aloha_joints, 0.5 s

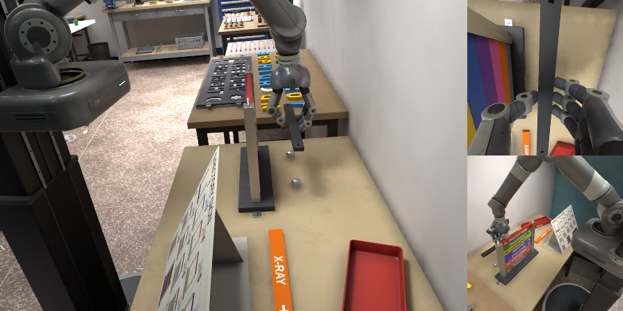R joints -33 49 -4 94 -7 41 9, 574 291 173, 3 0 -100, 99 13 3, 22, tips 0 -23 175, 30 22 178, 0 22 178, -30 22 178. Torso joints 893. Base. Camera 610 -715 623, -19 86 -48, 98 17 -9
[-0.581, 0.858, -0.077, 1.647, -0.114, 0.714, 0.158, 0.15, 0.000, -0.023, 0.175, 0.030, 0.022, 0.178, 0.000, 0.022, 0.178, -0.030, 0.022, 0.178, 0.893, 0.000, 0.000, 0.000]

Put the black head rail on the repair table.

[-0.567, 1.102, -0.058, 1.558, -0.044, 0.519, 0.207, 0.05, 0.000, -0.005, 0.168, 0.030, 0.012, 0.175, 0.000, 0.011, 0.174, -0.030, 0.012, 0.175, 0.894, 0.000, 0.000, 0.000]
